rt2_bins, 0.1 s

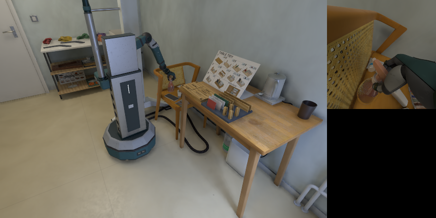R 121 -618 597, 26 -7 -96, -29 -96 -1, 26, tips 16 25 124, 24 67 125, 6 66 125. Base. Camera -1477 451 1475, 71 -43 -56, -52 -85 -2

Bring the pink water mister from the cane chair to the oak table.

0 128 128 128 128 128 128 224 128 128 128 128 128 128 128 128 128 128 128 128
